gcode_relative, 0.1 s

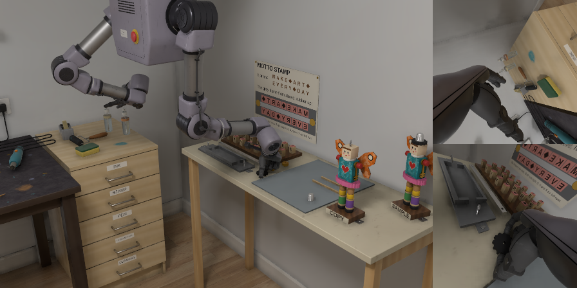R 381 -124 798, -12 13 -99, 80 60 -2, 28, tips 16 16 109, 24 76 109, 5 44 75, -11 40 66, -27 37 60. L 23 483 1012, -69 59 -42, -71 -66 24, 96, tips 15 12 123, 26 -105 124, 5 -106 125, -16 -106 122, -40 -102 103. Base. Camera -765 -1511 1643, 52 77 -37, 83 -56 -3

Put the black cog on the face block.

T1 G91 G1 X0.0 Y0.0 Z0.0 A0.0 B0.0 C0.0 S22.9
T1 M100 (thumb) 0.7 1.3 0.4
T1 M100 (index) 0.7 -3.2 0.4
